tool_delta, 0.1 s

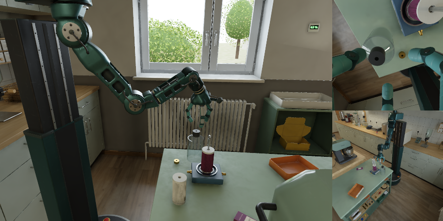R 164 399 912, 1 100 0, -85 1 -53, 69, tips 0 -43 152, 37 21 152, -37 21 153. Base. Camera 640, 0 35 94, 100 0 0

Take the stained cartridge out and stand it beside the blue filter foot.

R545514482499499506501t500500500i501501500m499500500 B500500500
